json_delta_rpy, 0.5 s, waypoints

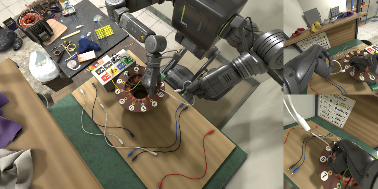R 463 134 187, -7 36 -93, 97 26 2, 1, tips 18 34 107, 19 56 109, 7 45 62, -10 42 56, -22 41 51. L 444 250 398, 16 -38 -91, -98 0 -18, 0, tips 18 -40 107, 20 -51 108, 6 -45 63, -10 -43 56, -22 -42 51. Base. Camera 687 294 832, -23 -29 -93, -74 67 -2

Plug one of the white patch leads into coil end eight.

{"right": {"position": {"x": -0.4, "y": -0.1, "z": -8.3}, "rotation": {"roll": -0.2, "pitch": 0.2, "yaw": 0.0}, "grip": 0.00, "thumb": {"thumb_x": 4.1, "thumb_y": 27.0, "thumb_z": -20.0}, "index": {"index_x": 5.7, "index_y": -25.0, "index_z": -22.0}, "middle": {"middle_x": 0.0, "middle_y": -0.8, "middle_z": 0.5}, "ring": {"ring_x": -0.2, "ring_y": 0.2, "ring_z": -0.3}, "little": {"little_x": 0.7, "little_y": -0.9, "little_z": 0.6}}, "left": {"position": {"x": 0.4, "y": 0.3, "z": -0.2}, "grip": 0.01, "thumb": {"thumb_x": 1.3, "thumb_y": -17.0, "thumb_z": -12.0}, "index": {"index_x": 2.8, "index_y": 15.9, "index_z": -11.9}, "middle": {"middle_x": 0.0, "middle_y": 0.0, "middle_z": -0.1}, "ring": {"ring_x": -0.1, "ring_y": -0.2, "ring_z": -0.1}, "little": {"little_x": 0.4, "little_y": 0.0, "little_z": -0.1}}, "base": {"forward": 0.0, "left": -0.3, "turn_left": 0.0}}
